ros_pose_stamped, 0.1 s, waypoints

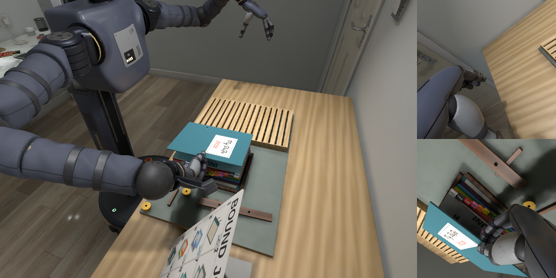R 476 -291 118, 4 100 -4, 8 -5 -100, 0, tips 16 42 124, 23 54 125, 7 53 125, -9 40 59, -18 34 60. L 514 325 249, 0 0 -100, -100 0 0, 96, tips 15 12 123, 21 -106 124, 4 -106 125, -12 -107 122, -28 -104 102. Base. Camera 634 -723 578, -23 72 -65, 96 29 -2
right_pose: {position: {x: 0.4761, y: -0.2913, z: 0.1176}, orientation: {x: -0.722, y: -0.017, z: -0.041, w: 0.691}}
right_gripper: {position: 0.0000}
right_thumb: {thumb_x: 0.0157, thumb_y: 0.0419, thumb_z: 0.1241}
right_index: {index_x: 0.0226, index_y: 0.0543, index_z: 0.1250}
right_middle: {middle_x: 0.0072, middle_y: 0.0531, middle_z: 0.1249}
right_ring: {ring_x: -0.0093, ring_y: 0.0404, ring_z: 0.0594}
right_little: {little_x: -0.0184, little_y: 0.0344, little_z: 0.0600}
left_pose: {position: {x: 0.5138, y: 0.3249, z: 0.2491}, orientation: {x: 0.707, y: -0.707, z: 0.000, w: 0.000}}
left_gripper: {position: 0.0960}
left_thumb: {thumb_x: 0.0151, thumb_y: 0.0120, thumb_z: 0.1231}
left_index: {index_x: 0.0211, index_y: -0.1057, index_z: 0.1242}
left_middle: {middle_x: 0.0040, middle_y: -0.1062, middle_z: 0.1253}
left_ring: {ring_x: -0.0125, ring_y: -0.1069, ring_z: 0.1215}
left_little: {little_x: -0.0281, little_y: -0.1044, little_z: 0.1022}
base: {forward: 0.0000, left: 0.0000, turn_left: 0.000}

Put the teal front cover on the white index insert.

right_pose: {position: {x: 0.4755, y: -0.2894, z: 0.1076}, orientation: {x: -0.724, y: -0.016, z: -0.041, w: 0.688}}
right_thumb: {thumb_x: 0.0195, thumb_y: 0.0753, thumb_z: 0.1058}
right_index: {index_x: 0.0197, index_y: 0.0382, index_z: 0.1170}
right_middle: {middle_x: 0.0044, middle_y: 0.0363, middle_z: 0.1152}
right_ring: {ring_x: -0.0095, ring_y: 0.0405, ring_z: 0.0598}
right_little: {little_x: -0.0177, little_y: 0.0352, little_z: 0.0594}
left_pose: {position: {x: 0.5134, y: 0.3245, z: 0.2489}, orientation: {x: 0.707, y: -0.707, z: 0.000, w: 0.000}}
